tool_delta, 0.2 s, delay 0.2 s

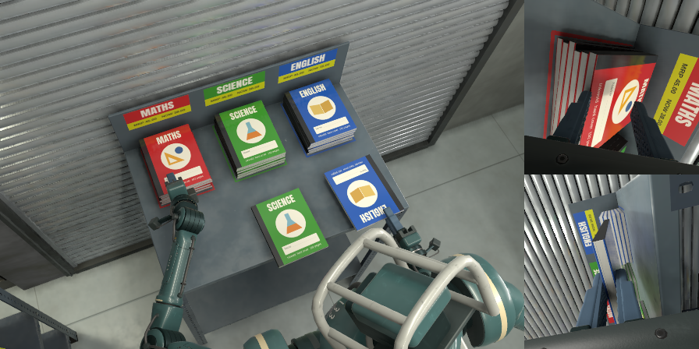R 381 1371 563, -42 1 91, 1 100 -1, 12. L -222 1323 623, -31 59 75, -22 -81 54, 46. Base. Camera 2302, 2 90 45, 100 -2 0

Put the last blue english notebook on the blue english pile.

R500472510502500500488 L500500502 B500500500
